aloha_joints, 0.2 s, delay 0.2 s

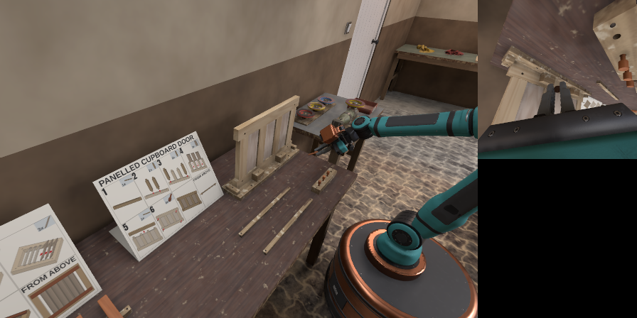R joints 11 -21 138 57 40 -112, 534 28 102, 63 42 -65, -75 55 -37, 11. Base. Camera 195 1075 774, 51 -64 -58, -77 -64 3
[0.197, -0.372, 2.401, 1.000, 0.696, -1.958, 0.10, 0.000, 0.000, 0.000]

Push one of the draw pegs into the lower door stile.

[0.219, -0.311, 2.465, 1.507, 0.635, -1.757, 0.00, 0.000, 0.000, 0.000]
